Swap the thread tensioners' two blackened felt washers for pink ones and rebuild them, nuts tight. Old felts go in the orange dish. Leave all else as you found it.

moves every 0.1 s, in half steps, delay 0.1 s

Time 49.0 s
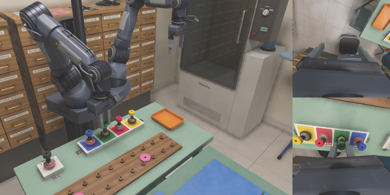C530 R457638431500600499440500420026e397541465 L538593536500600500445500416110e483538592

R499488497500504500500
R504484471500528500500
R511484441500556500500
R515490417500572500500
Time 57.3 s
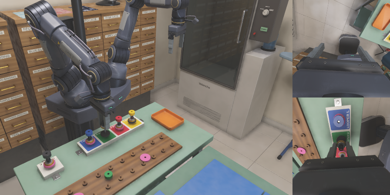C530 R457638431500600500433500575030e401540468 L538593536500600500445500416110e483538592

R500466500
R506472487
R513482471
R524492447
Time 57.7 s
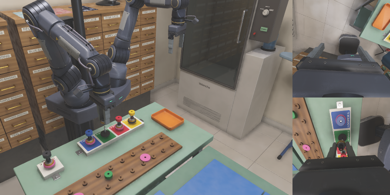C530 R458631429500600500433500575030e399539469 L538593536500600500445500416110e483538592

R533494425
R539498412
R541500407
R543502403
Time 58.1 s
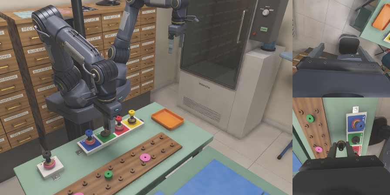C530 R466631412499600501433499575030e409543462 L538594536500600500445500416110e483538592

R541508409
R535522421
R528536436
R520552456
